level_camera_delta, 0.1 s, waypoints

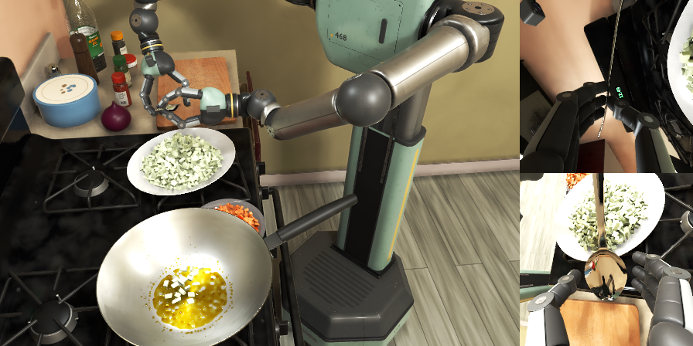R -258 714 1091, 26 80 -54, -96 17 -22, 78, tips 0 -48 145, 23 46 147, 0 47 146, -23 47 147. L -236 627 947, -99 -3 -10, 1 90 -43, 0, tips 0 8 144, 23 -5 146, 0 -6 146, -23 -7 146. Camera 840, -1 66 75, 100 1 0

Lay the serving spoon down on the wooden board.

R500499501500500500499t500501499i500500500m500499501r500499500 L500499499500500500500t500477487i500515492m500516492r500517491
